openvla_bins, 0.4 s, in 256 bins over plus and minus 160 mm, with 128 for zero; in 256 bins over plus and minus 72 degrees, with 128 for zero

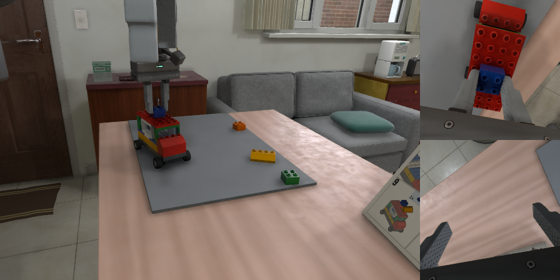R -50 -95 285, -2 92 38, 2 -38 92, 110. L -135 -84 765, -2 92 39, -83 20 -52, 30. Base. Camera 1184, 2 -92 -38

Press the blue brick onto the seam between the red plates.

128 128 128 128 128 128 255 128 128 128 128 128 128 43 128 128 128
